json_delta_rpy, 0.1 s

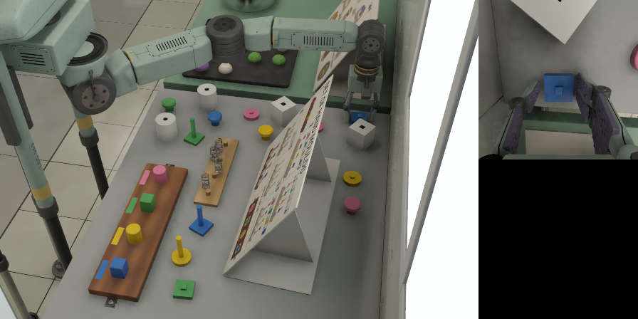R 876 260 20, 0 0 -100, -100 -9 0, 55. Base. Camera 847 -1058 1081, -17 70 -69, 98 21 -2

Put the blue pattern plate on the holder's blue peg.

{"arm": {"rotation": {"roll": 0.0, "pitch": 0.0, "yaw": -0.5}, "grip": 0.29}}
